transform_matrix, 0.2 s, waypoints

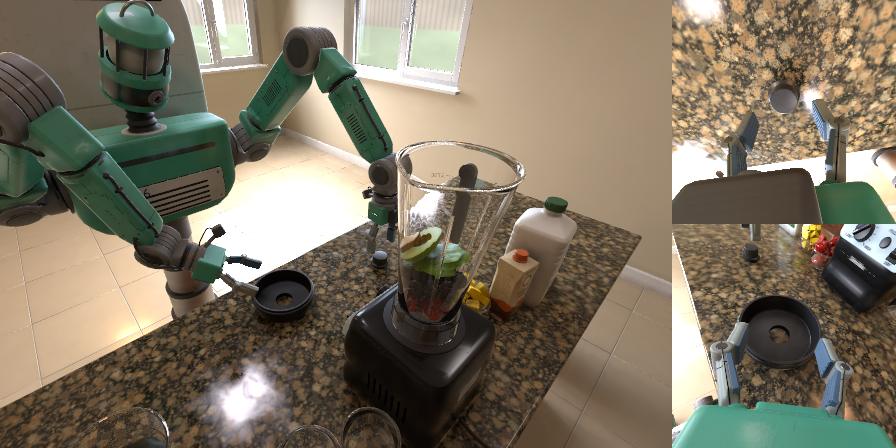R 406 68 1004, 51 72 -47, 82 -58 0, 80. L 493 406 990, 0 0 -100, 0 -100 0, 66. Base. Camera 975 -179 1537, -63 55 -54, 65 76 1
right matrix: 0.267 0.818 0.509 0.406 0.386 -0.575 0.721 0.068 0.883 0.004 -0.469 1.004; gripper: 0.080
left matrix: 1.000 -0.001 -0.001 0.493 -0.001 -1.000 0.003 0.406 -0.001 -0.003 -1.000 0.990; gripper: 0.066
base: 0.000 0.000 0.000

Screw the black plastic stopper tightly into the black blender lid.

right matrix: 0.267 0.818 0.509 0.409 0.386 -0.575 0.721 0.073 0.883 0.003 -0.469 0.985
left matrix: 1.000 0.000 -0.001 0.494 0.000 -1.000 -0.001 0.406 -0.001 0.001 -1.000 0.959
